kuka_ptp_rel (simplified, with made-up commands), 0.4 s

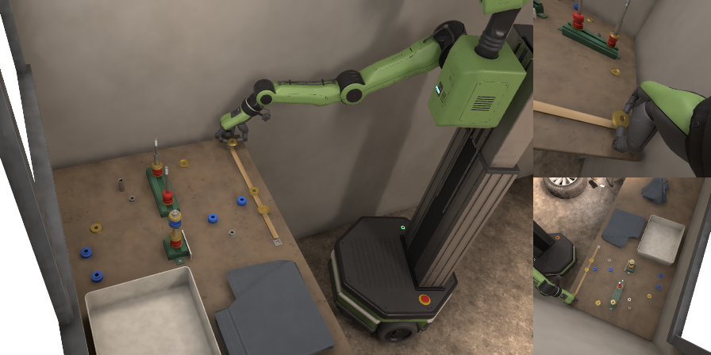R joints 54 -5 38 -58 1, 737 -93 832, -6 6 -100, 100 5 -5, 16, tips 17 25 106, 17 68 108, 6 44 68, -10 41 60. Torso joints 687. Base. Camera 856 1242 2109, -13 -67 -73, -99 7 11

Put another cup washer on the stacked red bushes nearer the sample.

PTP_REL {A1 -4.76, A2 -1.91, A3 12.00, A4 -4.55, A5 8.20}
GRIP(12.1)
